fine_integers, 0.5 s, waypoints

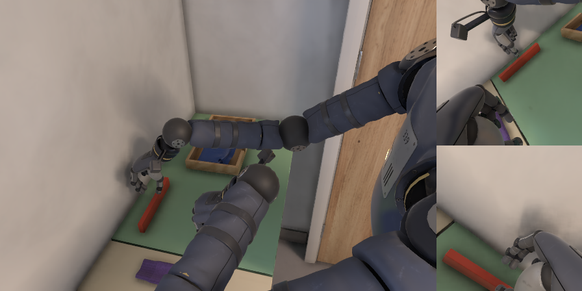R 677 -10 835, 0 0 -100, 98 19 1, 30, tips 15 24 124, 24 69 125, 7 69 126, -10 40 66, -21 40 59. L 424 67 883, 0 -9 -100, -100 2 0, 13, tips 15 -27 125, 15 -67 125, 6 -43 74, -10 -40 66, -22 -39 59. Base. Camera 196 466 1444, 38 -71 -59, -90 -43 -6
67654,-974,83534,19997,24203,80,3009,1472,2415,12431,2394,6909,12514,684,6940,12574,-965,4036,6620,-2107,3952,5924,42354,6735,88253,21585,-21913,976,1308,1502,-2699,12457,1506,-6702,12526,585,-4311,7441,-1011,-3983,6577,-2169,-3898,5921,0,0,0

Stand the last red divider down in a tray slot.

67643,-1421,79334,20147,24095,58,3044,1410,2428,12426,2393,6966,12514,682,6945,12571,-972,3971,6605,-2079,3956,5887,42316,6760,88313,21586,-21911,971,1302,1517,-2706,12458,1483,-6716,12556,570,-4333,7475,-1016,-3982,6554,-2124,-3884,5849,0,0,4
